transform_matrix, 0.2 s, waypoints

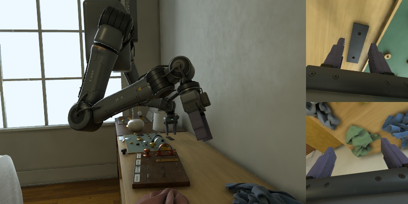R 284 -479 288, 21 -39 -90, 42 86 -27, 94. L 368 609 45, 0 0 -100, -98 -21 0, 50. Base. Camera 87 -1114 448, 9 99 -9, 100 -9 -3
right matrix: -0.881 0.424 0.209 0.284 0.324 0.863 -0.387 -0.479 -0.344 -0.274 -0.898 0.288; gripper: 0.094
left matrix: 0.211 -0.977 -0.001 0.368 -0.977 -0.211 -0.002 0.609 0.002 0.001 -1.000 0.045; gripper: 0.050
base: 0.000 0.000 0.000

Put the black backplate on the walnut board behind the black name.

right matrix: -0.881 0.424 0.211 0.284 0.325 0.865 -0.383 -0.480 -0.345 -0.269 -0.899 0.288
left matrix: 0.198 -0.980 -0.001 0.364 -0.980 -0.198 -0.001 0.624 0.001 0.001 -1.000 0.036; gripper: 0.042
